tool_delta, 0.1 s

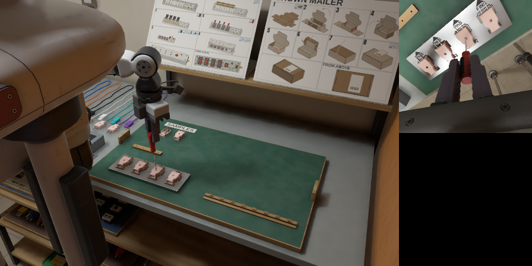R -134 536 829, 0 100 0, 65 0 -76, 15. Base. Camera 1505, 0 54 84, 100 0 0

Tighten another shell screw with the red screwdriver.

R500500497500500474490 B500500500
